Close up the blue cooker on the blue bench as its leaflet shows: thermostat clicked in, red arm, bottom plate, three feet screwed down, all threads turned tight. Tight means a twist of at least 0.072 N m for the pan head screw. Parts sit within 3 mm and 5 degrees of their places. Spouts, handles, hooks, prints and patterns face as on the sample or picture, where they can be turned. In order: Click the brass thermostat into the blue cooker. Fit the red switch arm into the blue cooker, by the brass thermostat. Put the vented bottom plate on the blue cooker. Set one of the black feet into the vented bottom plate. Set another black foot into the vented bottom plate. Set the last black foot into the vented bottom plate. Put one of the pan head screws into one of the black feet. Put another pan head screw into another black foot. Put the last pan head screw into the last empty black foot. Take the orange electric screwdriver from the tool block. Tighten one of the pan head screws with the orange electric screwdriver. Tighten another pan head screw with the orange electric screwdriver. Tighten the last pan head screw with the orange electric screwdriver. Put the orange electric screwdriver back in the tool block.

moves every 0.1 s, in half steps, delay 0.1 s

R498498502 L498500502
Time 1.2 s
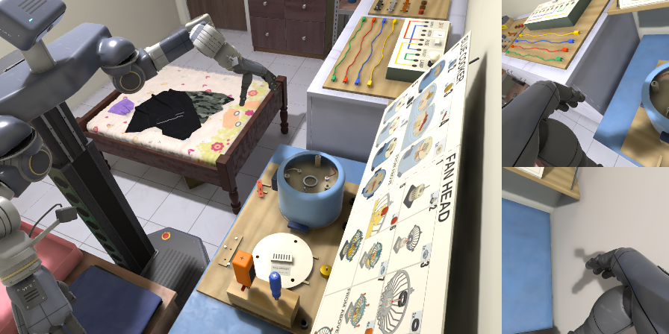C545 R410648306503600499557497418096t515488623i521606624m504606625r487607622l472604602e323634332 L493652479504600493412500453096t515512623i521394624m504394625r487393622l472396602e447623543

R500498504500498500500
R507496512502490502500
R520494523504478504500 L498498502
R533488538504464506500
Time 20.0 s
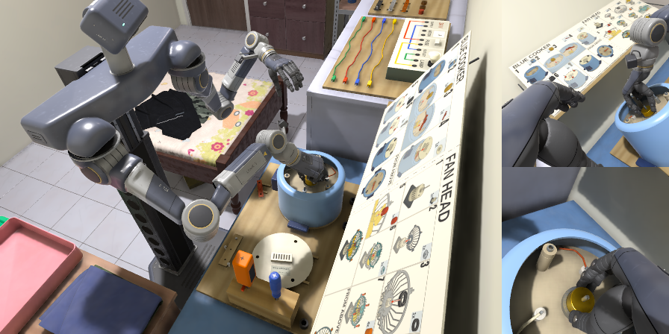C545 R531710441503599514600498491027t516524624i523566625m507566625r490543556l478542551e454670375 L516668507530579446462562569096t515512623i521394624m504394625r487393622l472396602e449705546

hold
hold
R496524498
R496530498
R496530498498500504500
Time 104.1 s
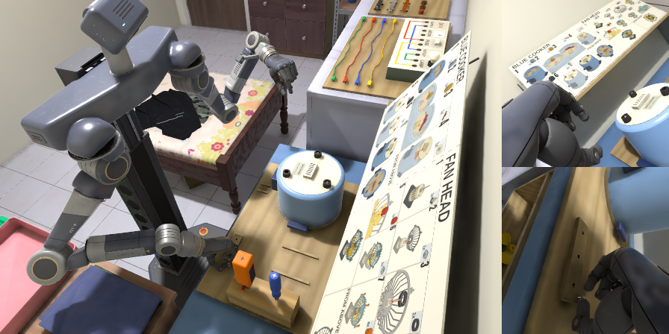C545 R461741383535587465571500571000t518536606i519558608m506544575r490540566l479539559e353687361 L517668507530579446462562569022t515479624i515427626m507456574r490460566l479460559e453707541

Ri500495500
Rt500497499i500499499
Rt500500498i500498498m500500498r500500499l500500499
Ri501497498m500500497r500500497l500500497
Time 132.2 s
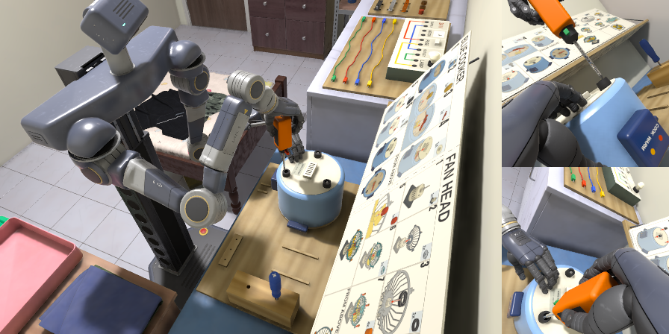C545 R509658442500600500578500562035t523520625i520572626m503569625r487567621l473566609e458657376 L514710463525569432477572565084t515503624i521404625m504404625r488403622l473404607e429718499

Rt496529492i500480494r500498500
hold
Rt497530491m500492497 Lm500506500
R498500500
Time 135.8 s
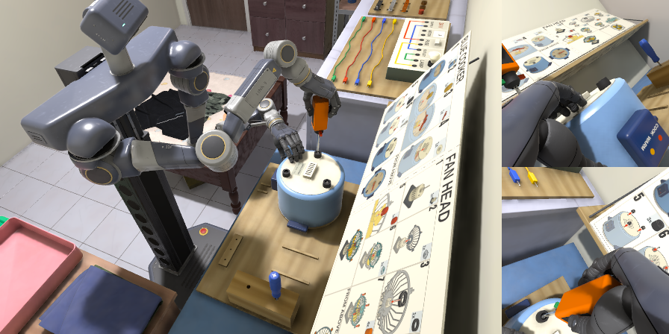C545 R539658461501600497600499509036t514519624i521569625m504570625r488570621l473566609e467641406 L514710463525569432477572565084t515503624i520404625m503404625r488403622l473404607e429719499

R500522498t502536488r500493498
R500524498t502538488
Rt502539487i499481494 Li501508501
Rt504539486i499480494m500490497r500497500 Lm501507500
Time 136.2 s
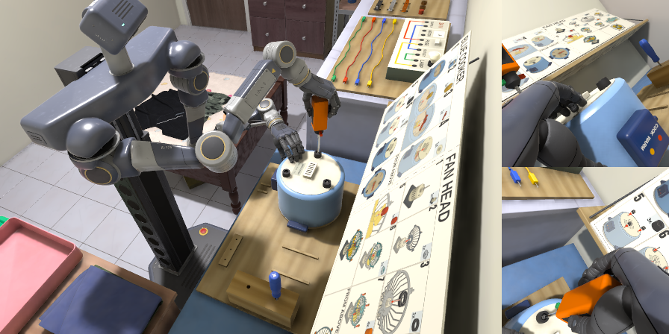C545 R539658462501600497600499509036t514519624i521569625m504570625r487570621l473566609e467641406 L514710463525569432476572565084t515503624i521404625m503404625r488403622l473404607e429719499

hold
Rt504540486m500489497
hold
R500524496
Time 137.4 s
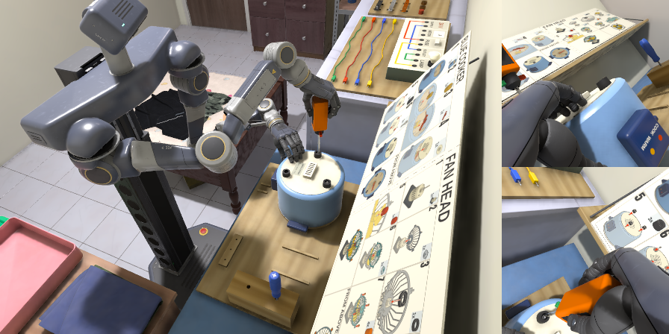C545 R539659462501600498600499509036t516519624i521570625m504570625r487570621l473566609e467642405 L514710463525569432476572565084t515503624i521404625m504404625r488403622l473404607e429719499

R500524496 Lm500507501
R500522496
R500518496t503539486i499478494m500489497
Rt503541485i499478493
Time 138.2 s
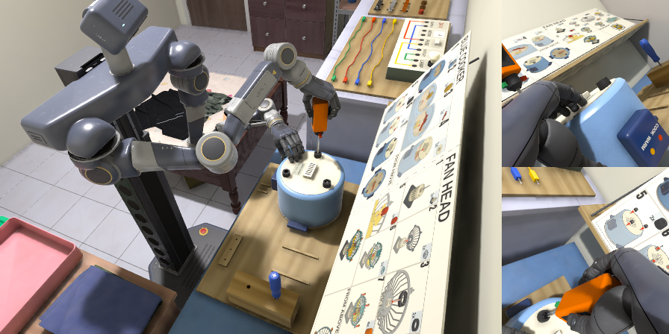C545 R539659461501600498600500509036t516520624i521570625m504570625r487570621l473566609e467642405 L514710463525569432476572565084t515503624i521404625m504404625r488403622l473404607e429719499

Rt502537487
Li499508502
Ri500479494m501489497
hold
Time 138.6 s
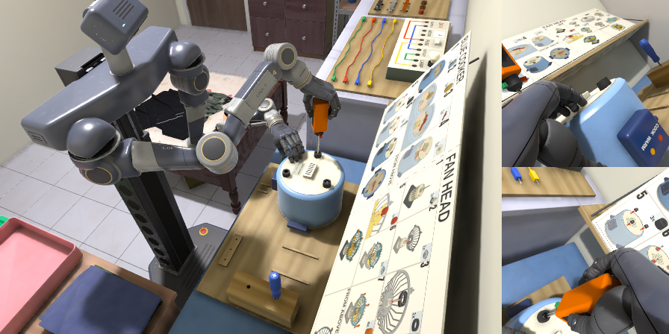C545 R539660461500600497600500509036t515520624i521570625m504571625r487571621l473566609e467642405 L514710463525569432477572565084t515503624i521404626m504404625r488403622l473404607e429719499

hold
Rt506536488i498481494
Rt510536489i498484495r501494499 Li500509501
Rt514535489i499487496m499489496
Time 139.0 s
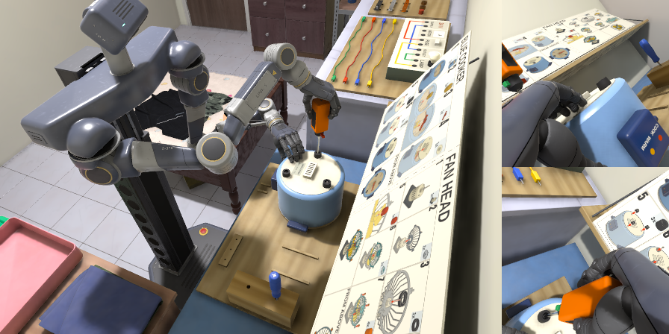C545 R539660462501600497599500510036t505518623i521566624m505571625r487575622l473566609e467642405 L514710463525569432477572565084t515503624i521404626m504404625r488403622l473404607e429719499

Rt519535490i499489497m499490497r500493498
R501512494t521534491i499491498 Li500508500
Rt522534491
Rt523534490r500494499 Lm500507501
Rt524534490m499491497
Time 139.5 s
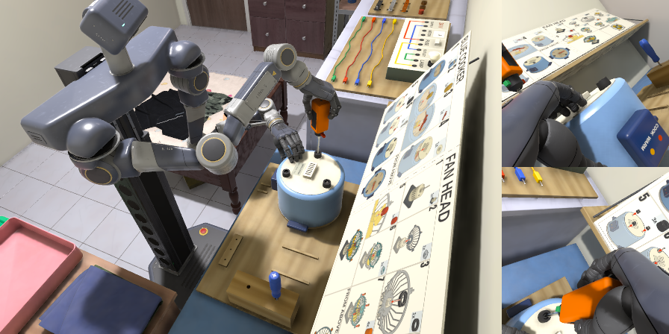C545 R539660462501600497599500511036t506518623i522566625m505571625r487575621l473566609e467642405 L514710463525569432476572565084t515503624i521404625m504404625r488403622l473404607e429719499

hold
hold
Rt523536489i498489497m498490497 Li501508501
R500506496500498502500t523537488m498489497 Lm500507500
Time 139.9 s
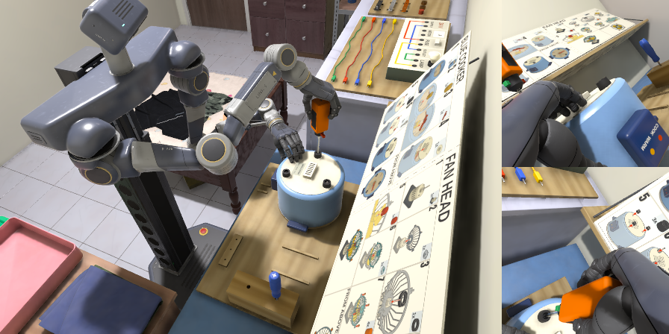C545 R538660462500600497599500512036t508518624i522566625m505571625r487575621l473566609e467642405 L514710463525569432476572565084t515503624i521404625m504403626r488403622l473404607e429719499

R500498496500482502500
R498492496500472500500 Li500508502
R496490498500468500500t520537488i499487496m499490497r500495499 Lm500507500
R496488500500466500500
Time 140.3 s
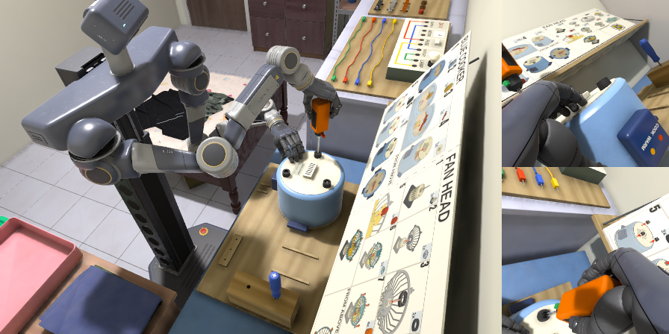C545 R538659461500600497594501533037t516519624i521569626m504571625r487572621l473566609e467644402 L514710463525569432477572565084t515503624i521404626m504404625r488403622l473404607e429719499

R494488501500466500500t515534489i498484495r500496499
R494488503500464498500t511532489i498482495e499496490
R494488503500464498500t508531490r500498500
R494488501502474500500t505530490m501492497r501498500
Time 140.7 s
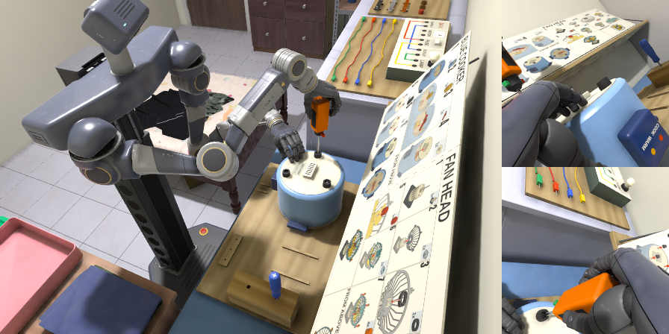C545 R538659461501600497581501559035t525520624i519572626m503569625r487569620l473566609e467644400 L514710463525569432477572565084t515503624i522404626m504404625r488403622l473404607e429718499

R494488501502488500500t502528492
Rt499527492i501481495 Li499508501
R496500498t495527492r500499500
Rt494527492i501480495
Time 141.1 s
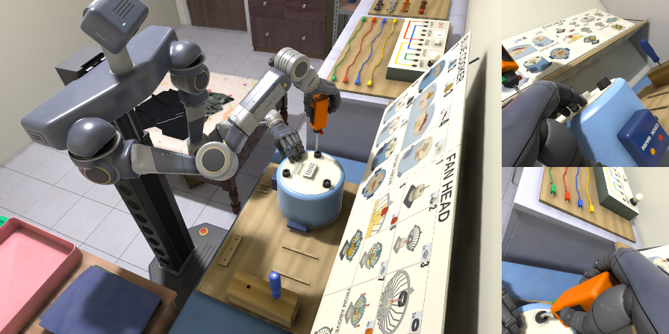C545 R538658461502600498578500563034t526521624i520572626m504569625r488567620l473566609e467644400 L514710463525569432477572565084t515503624i521404626m504404625r488403622l473404607e429718499

R498494496t494528492r500499500
R499480492500502502500
R502470476500510500500t495528491i500479494m501492497r500498500 Lm500506501
R503468449500522500500
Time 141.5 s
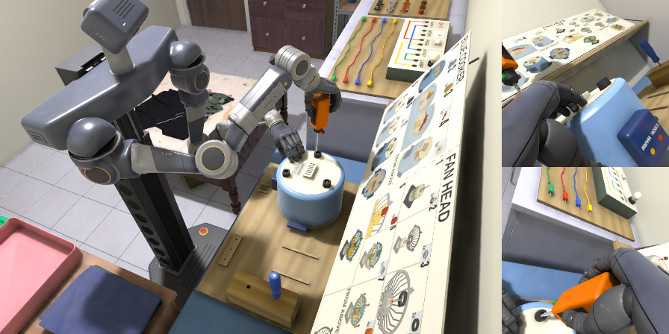C545 R538654459501600498580500561035t523521624i520572626m504570625r488567621l473566609e467642400 L514710463525569432477572565084t515503624i521404626m504404625r488403622l473404607e429718499

R506476423500538498500t495528491i500480494
R507482405500554498500t495531490i500480494m500491497r500497499 Li500508500
R508492401500556498500t496533489i500479494e489496449
R509502405500550498500t497535488m501490496r501496499e487500451 Lm500507500
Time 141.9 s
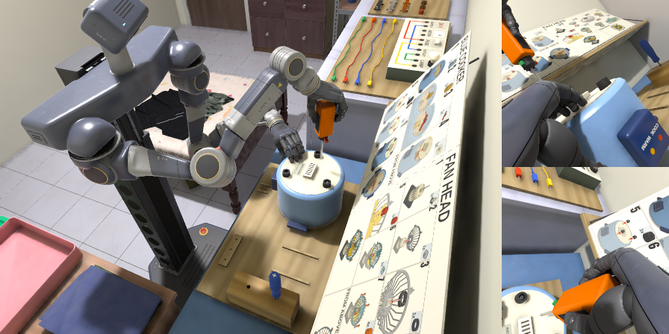C545 R540651440502600498596499529036t520520624i520571626m503570625r487568621l473566609e465641389 L514710463525569432477572565084t515503624i521404625m504403625r488403622l473404607e429719499

R510506421500538500500t497535488e488500463 Li500508501
R508506443500524500500
R503502468498512500500
R499500488t497534489
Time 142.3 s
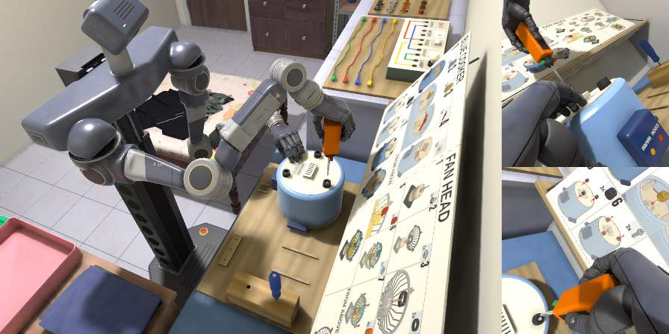C545 R542653427501600497600499509036t519520624i520571626m504570625r488569621l473566609e463642383 L514710463525569432477572565084t515503624i521404625m504404625r488403622l473404607e429719499

hold
Rt496533489i500480494 Li499508502
hold
Rt497532490i500481495m500490497
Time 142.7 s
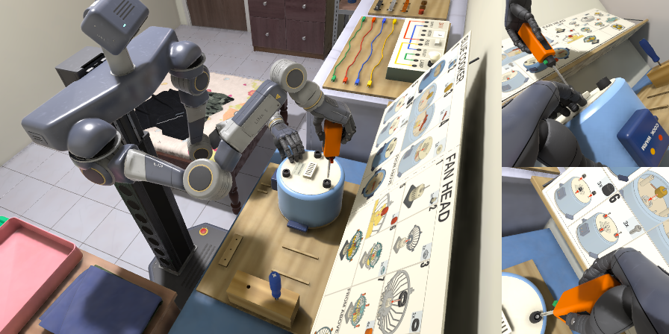C545 R542653426501600497600499509036t517520624i521570625m504570625r488569622l473566609e463642383 L514710463525569432477572565084t515503624i521404625m504404625r488403622l473404607e429719499

R498496500
hold
R498496500
Li500508501
Rt498531490i500483495
Rt497530491m501491497
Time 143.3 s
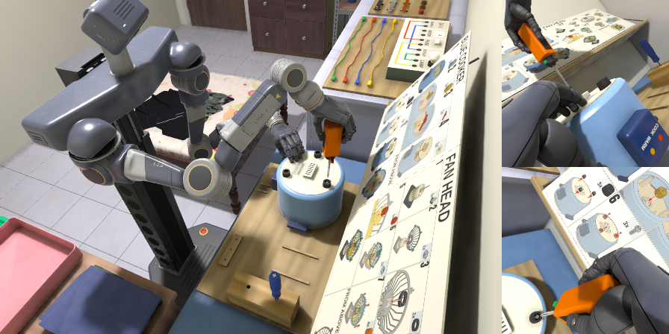C545 R542653426501600497600499509036t517519625i521570626m504570625r488570622l473566609e463642383 L514710463525569432477572565084t515503624i521404626m504404625r488403622l473404607e429719499

R498498502r500495499
R497502506496500498500t498531491
R497508510494500499500t499532490r500494498
R497512508494500499500
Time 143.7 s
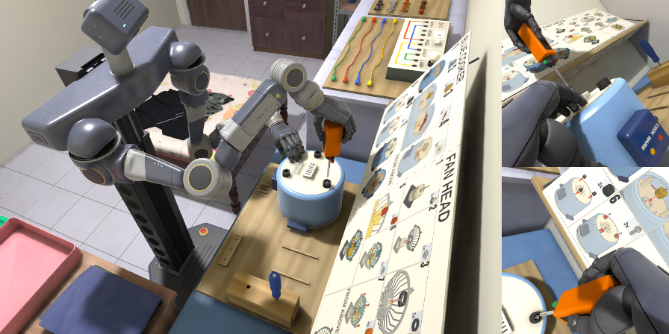C545 R542653427502600495600499509036t515519625i521570625m505570626r488570622l473566609e463642384 L514710463525569432477572565084t515503624i521404625m504404625r488403622l473404607e429719499

R496512502
R498510500t500534489i499483495m500490496 Lm500507501
R498506500
R498506500
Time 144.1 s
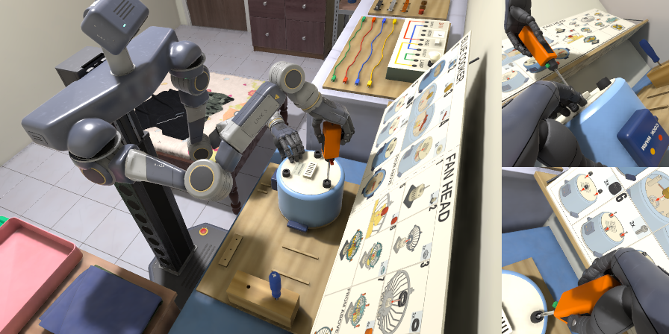C545 R542656428502600493600498509036t515519624i521570625m504570625r488570621l473566609e463644384 L514710463525569432477572565084t515503624i521404625m504404625r488403622l473404607e429719499

R498508500i500482495
R498508498t501535489
R498508498
R498510500
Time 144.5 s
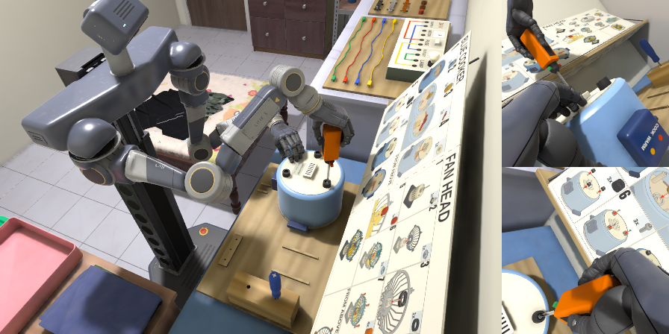C545 R542658428502600493600498509036t515519624i522570625m504570625r488570621l473566609e463645383 L514710463525569432477572565084t515503624i521404625m504404626r488403622l473404607e429719499

R498512500
R500514500
R500518498
R500518498
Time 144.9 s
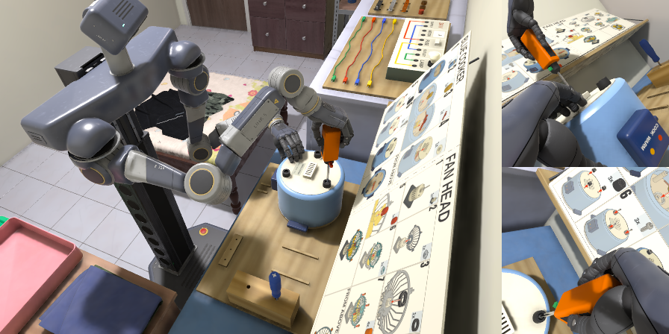C545 R542659428503600493600498509036t515519624i522570625m504570625r488570621l473566609e463646383 L514710463525569432476572565084t515503624i521404625m504403626r488403622l473404607e429719499

hold
Rt501536488i499481495m500489497 Lm501507500
R500518498 Li501509501
hold
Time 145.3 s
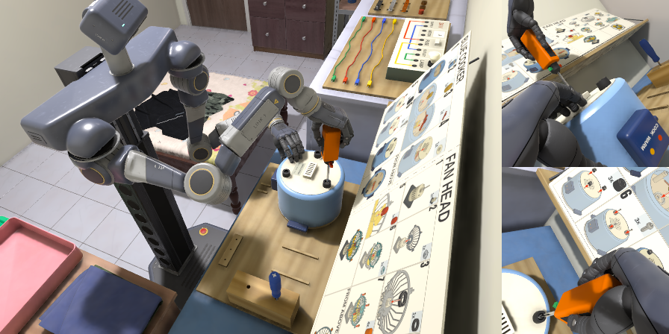C545 R542659428503600493600498509036t515519624i522570625m504570625r488570621l473566609e463646383 L514710463525569432476572565084t515503624i521404625m504403625r488403622l473404607e429719499

R500518498
Lm500507500
Rt502535489i499482495
R500518498
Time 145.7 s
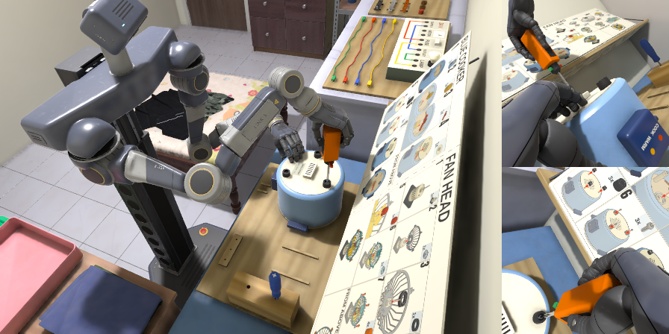C545 R542659428503600493600498509036t516519624i521570626m504570625r488570621l473566609e463646383 L514710463525569432476572565084t515503624i521404625m504404625r488403622l473404607e429719499

Li500508501
R498520498t501534490r501495499
hold
hold
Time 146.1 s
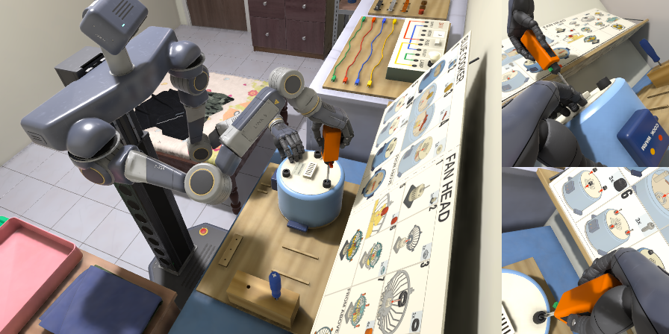C545 R541659429503600493600497509036t516519624i521570626m504570625r488570621l473566609e463646383 L514710463525569432476572565084t515503624i521404625m504404625r488403622l473404607e429719499

R500520496
hold
Li499508501
R500516496
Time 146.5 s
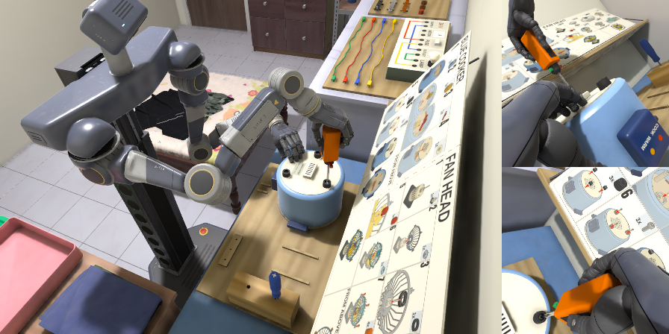C545 R542659428503600493600497509036t516519624i521570626m504570625r488570621l473566609e463646383 L514710463525569432476572565084t515503624i521404625m504404625r488403622l473404607e429719499

R500514498
R500512498
hold
hold
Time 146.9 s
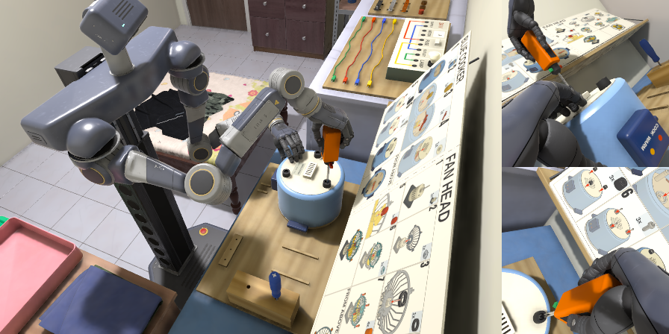C545 R542660428503600493600498509036t516519624i521570626m504570625r488570621l473566609e463646383 L514710463525569432476572565084t515503624i521404625m504404625r488403622l473404607e429719499

Li500509501
hold
hold
hold
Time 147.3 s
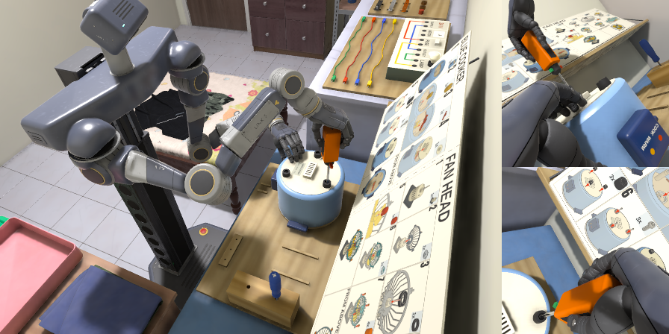C545 R542660428503600493600498509036t513519624i521569626m504570625r488571621l473566609e463646383 L514710463525569432476572565084t515503624i521404625m504404625r488403622l473404607e429719499

Rt507534490i499486496m501490496r500493498
Rt513534490i499489497r499493498
Rt519534491i499494498m499491497r499492498
Rt522534492m499492498 Li501508501
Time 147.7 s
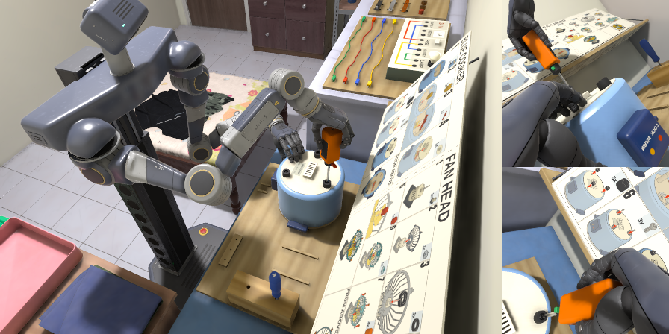C545 R541660429503600493599498511036t503517623i522564624m506570625r488575621l473566609e463647383 L514710463525569432476572565084t515503624i521404625m504404625r488403622l473404607e429719499

R500510496t523535491r500493498
Rt524536490i499493498m499490497
Rt524537489i499492498 Li500508501m500506500
Rt525538488
Rt525538488i498491498
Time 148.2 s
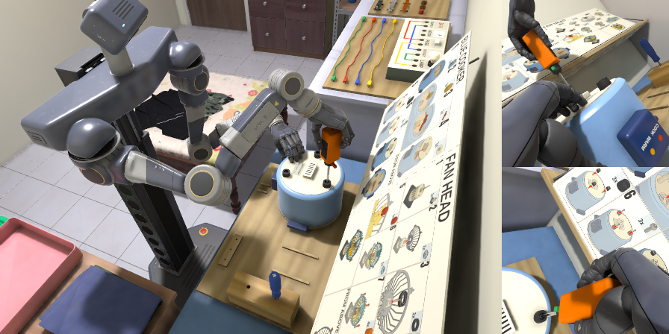C545 R541660428503600493599498512036t505517624i522565625m506571625r487575621l473566609e463647383 L514710463525569432476572565084t515503624i521404625m504404625r488403622l473404607e429719499

Rm498489497
Ri498490497
Lm500506501
R502510498500506502500t524536489i499491497r500493499
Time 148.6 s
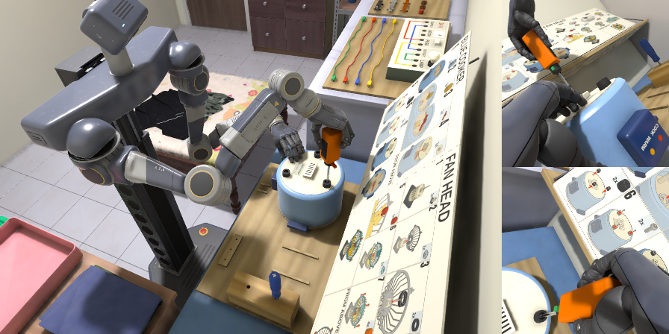C545 R541660428503600493599498512036t506517624i521566625m505571625r487575621l473566609e463647383 L514710463525569432476572565084t515503624i521404625m504404625r488403622l473404607e429719499

R500502498500492502500
R498492498500476500500
R498490498500468500500
R496488500500466500500t520538487i498488496r500494498
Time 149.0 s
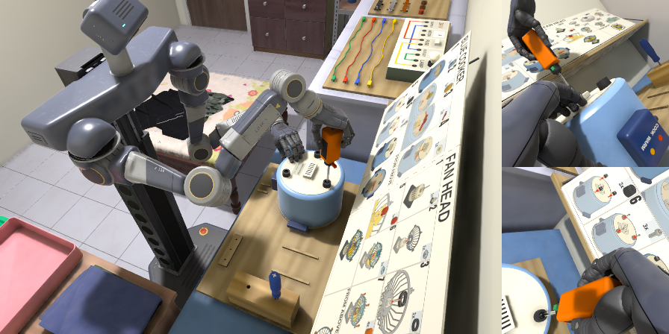C545 R541659428503600494595499530037t514518624i522568625m505571625r487572621l473566609e462648381 L514710463525569432476572565084t515503624i521404625m504403625r488403622l473404607e429719499

R494486503500466498500i498485496m499489496r500494498
R494486503500466498500e495496492
R494486503500466498500e500492498 Li500508502
R494486503502468498500t508533489i499481495r501497500e500494500
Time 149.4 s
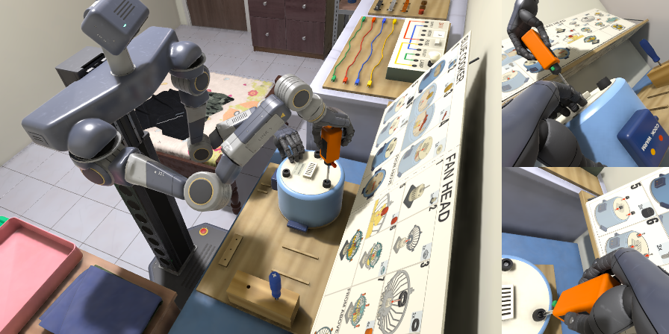C545 R541659428504600494585500553036t523520624i520571626m503570625r486569620l473566609e461648380 L514710463525569432477572565084t515503624i521404625m504404625r488403622l473404607e429719499

R494488503502480498500t504531490 Lm500506500
Rt501528491m501491496
R496488502500502500500t498526493i501481495m501492497 Li499508501
Rt497525493i501482495
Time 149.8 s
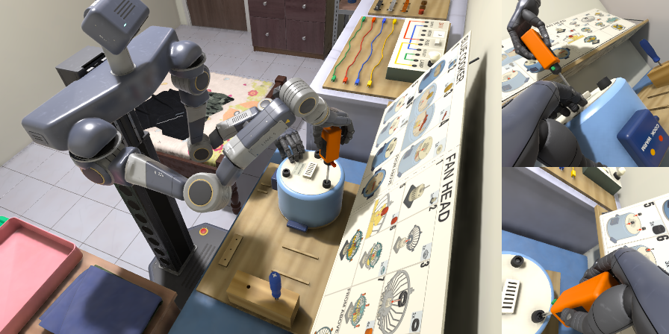C545 R541658428506600496577498564034t527521624i519572626m503569625r487567620l473566609e461647380 L514710463525569432476572565084t515503624i521404626m504404625r488403622l473404607e429718499

Rt495524493
Rt494525493
Rt495528492i500481495r500499500 Li500508500
R496494496t495533489i500478494m501490496r501498500
